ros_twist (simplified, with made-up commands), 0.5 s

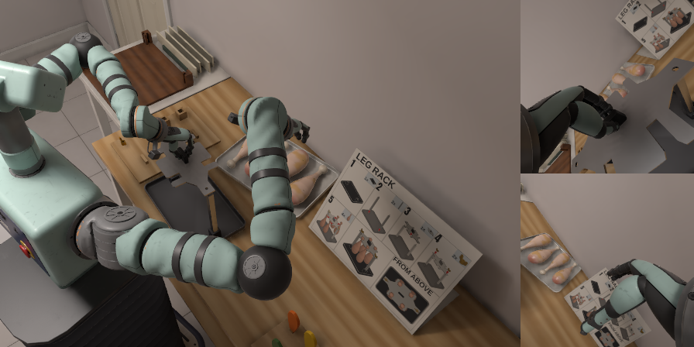R 437 -317 449, 0 0 -100, 100 0 0, 81, tips 13 -10 103, 18 89 104, 3 90 105. L 369 -12 261, 3 1 -100, -97 23 -2, 7, tips 12 -29 104, 20 -49 105, 5 -49 105. Base. Camera -155 -769 1262, 47 43 -77, 67 -75 0

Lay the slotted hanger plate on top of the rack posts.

right_twist: {linear: {x: 0.000, y: 0.000, z: 0.000}, angular: {x: 0.00, y: 0.00, z: 0.00}}
right_gripper: {position: 0.081}
right_thumb: {thumb_x: 0.000, thumb_y: 0.000, thumb_z: 0.000}
right_index: {index_x: 0.000, index_y: 0.000, index_z: 0.000}
right_middle: {middle_x: 0.000, middle_y: 0.000, middle_z: 0.000}
left_twist: {linear: {x: 0.007, y: -0.002, z: -0.011}, angular: {x: 0.01, y: -0.01, z: 0.01}}
left_gripper: {position: 0.000}
left_thumb: {thumb_x: 0.000, thumb_y: 0.000, thumb_z: 0.000}
left_index: {index_x: 0.000, index_y: 0.000, index_z: 0.000}
left_middle: {middle_x: 0.000, middle_y: 0.000, middle_z: 0.000}
cmd_vel: {linear: {x: 0.000, y: 0.000}, angular: {z: 0.000}}
